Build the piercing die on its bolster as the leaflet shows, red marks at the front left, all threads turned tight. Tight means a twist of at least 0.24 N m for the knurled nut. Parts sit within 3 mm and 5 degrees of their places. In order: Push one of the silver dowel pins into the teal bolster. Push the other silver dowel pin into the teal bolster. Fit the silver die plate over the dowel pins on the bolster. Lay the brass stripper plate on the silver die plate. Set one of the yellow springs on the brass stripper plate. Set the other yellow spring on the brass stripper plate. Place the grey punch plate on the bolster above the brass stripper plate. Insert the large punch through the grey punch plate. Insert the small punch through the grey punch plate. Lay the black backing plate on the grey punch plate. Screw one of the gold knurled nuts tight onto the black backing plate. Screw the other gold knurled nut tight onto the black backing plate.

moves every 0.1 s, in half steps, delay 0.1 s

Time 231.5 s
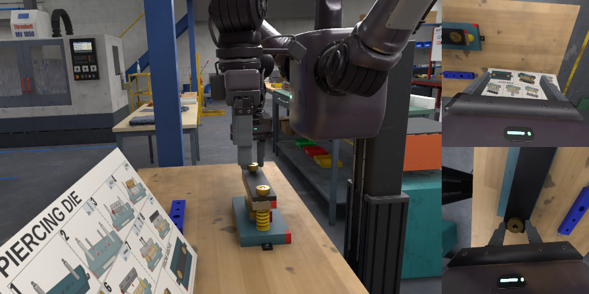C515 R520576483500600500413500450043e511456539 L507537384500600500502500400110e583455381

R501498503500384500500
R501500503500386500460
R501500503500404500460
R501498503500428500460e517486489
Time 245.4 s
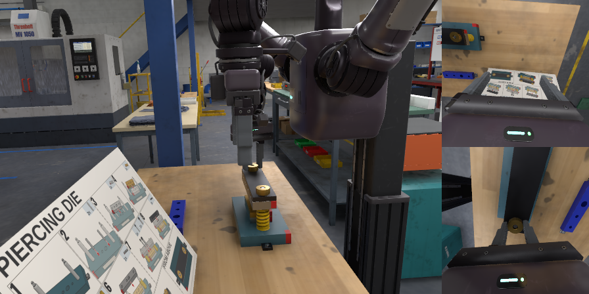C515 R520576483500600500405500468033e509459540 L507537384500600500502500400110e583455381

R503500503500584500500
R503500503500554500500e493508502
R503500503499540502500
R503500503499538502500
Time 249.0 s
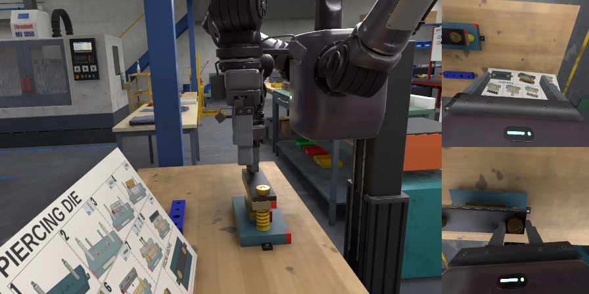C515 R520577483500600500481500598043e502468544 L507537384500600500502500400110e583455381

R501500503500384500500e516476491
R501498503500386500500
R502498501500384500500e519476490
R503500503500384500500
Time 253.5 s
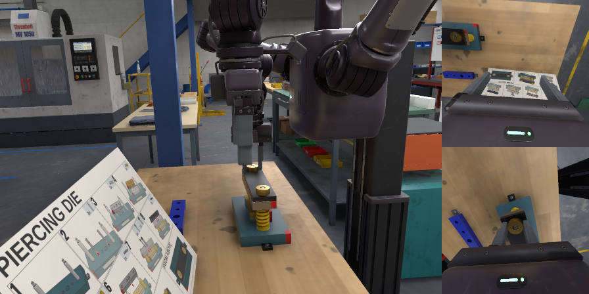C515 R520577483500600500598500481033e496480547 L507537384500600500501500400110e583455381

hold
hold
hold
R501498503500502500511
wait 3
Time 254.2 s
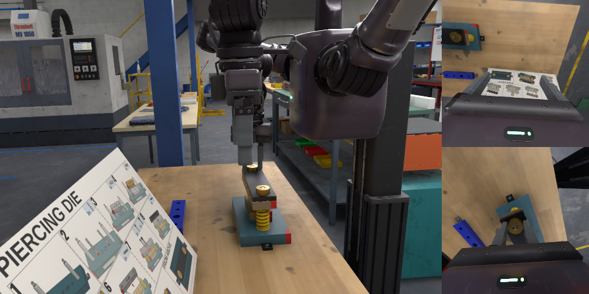C515 R520577483500600500596500472033e496481547 L507537384500600500502500400110e583455381

hold
hold
hold
hold
R504492501
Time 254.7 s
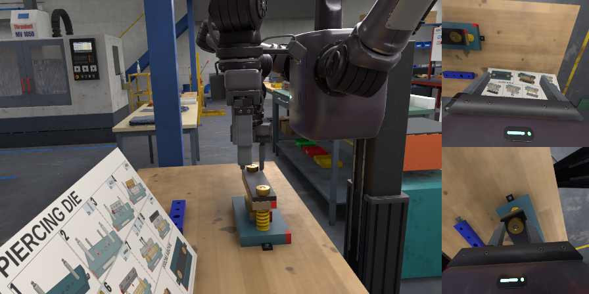C515 R520577483500600500596500471044e496481547 L507537384500600500502500400110e583455381

R500478504500500500536
R490452522e521458536
R477428543e537434566
R464416565e549442596
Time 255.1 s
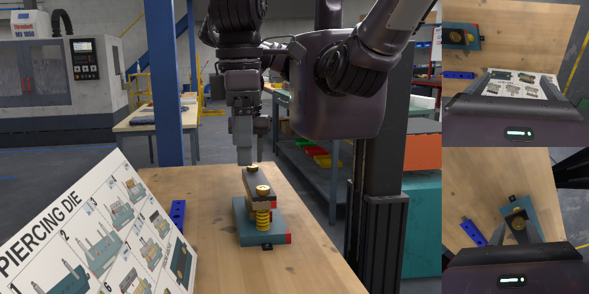C515 R518569486500600500596500471049e498476551 L507537383500600500502500400110e583455381

R453416583e565446609
R455428577e565458592
R466444560e555470564
R480468535e537476531
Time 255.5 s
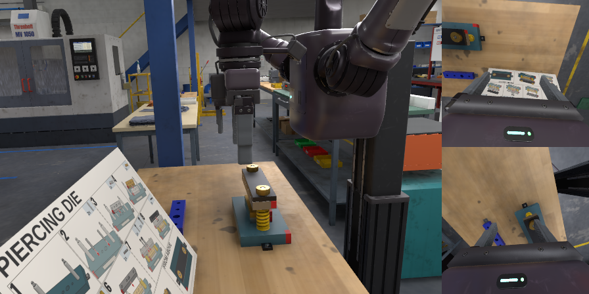C515 R509552502500600500596500471080e511464573 L507537384500600500501500400110e583455381

R492486514e521482508
R499496504
hold
hold
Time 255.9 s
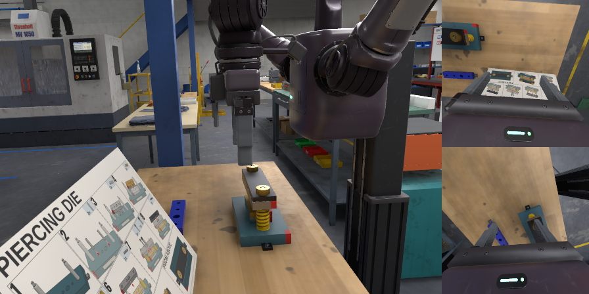C515 R507549505500600500596500472080e517461577 L507537383500600500502500400110e583455381

hold
hold
hold
hold
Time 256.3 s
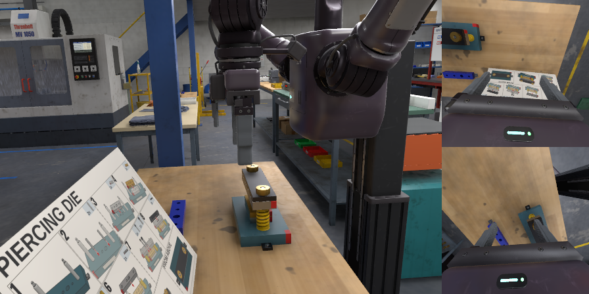C515 R507550505500600500596500471080e517461577 L507537384500600500502500400110e583455381

hold
hold
hold
hold
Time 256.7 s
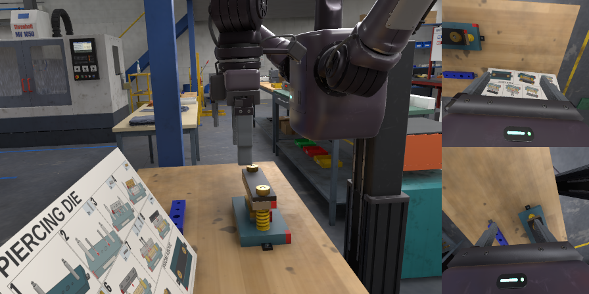C515 R507550505500600500596500471080e517461577 L507537384500600500502500400110e583455381

hold
hold
hold
hold
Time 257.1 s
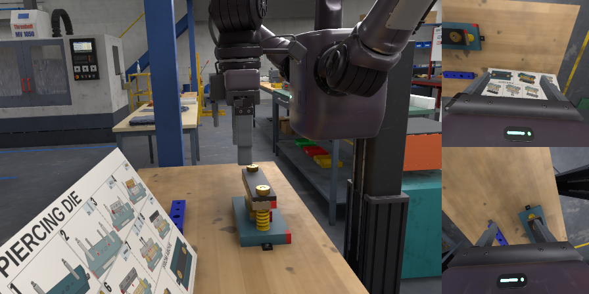C515 R507550505500600500596500471080e517461577 L507537384500600500502500400110e583455381

done
